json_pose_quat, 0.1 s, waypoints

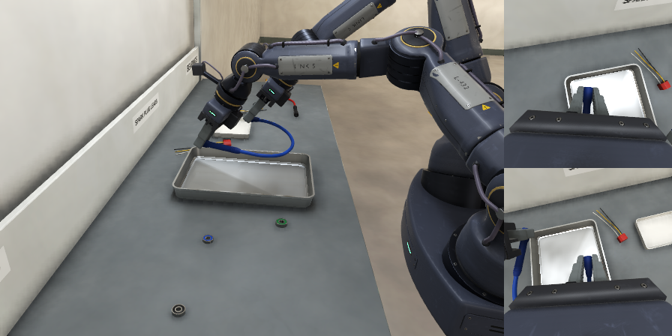R 569 -233 1005, 59 1 -81, 3 -100 0, 15. L 646 -87 985, 50 -6 -86, -12 -99 0, 17. Base. Camera 341 737 1358, 19 -87 -45, -97 -24 4
{"right": {"position": [0.569, -0.233, 1.005], "rotation": [0.004, -0.951, -0.012, -0.309], "gripper": 0.015}, "left": {"position": [0.646, -0.087, 0.985], "rotation": [0.016, 0.963, -0.056, 0.262], "gripper": 0.017}, "base": [0.000, 0.000, 0.000]}

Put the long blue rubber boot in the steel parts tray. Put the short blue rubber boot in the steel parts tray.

{"right": {"position": [0.569, -0.233, 0.999], "gripper": 0.000}, "left": {"position": [0.646, -0.087, 0.975], "rotation": [0.014, 0.964, -0.056, 0.259], "gripper": 0.000}}
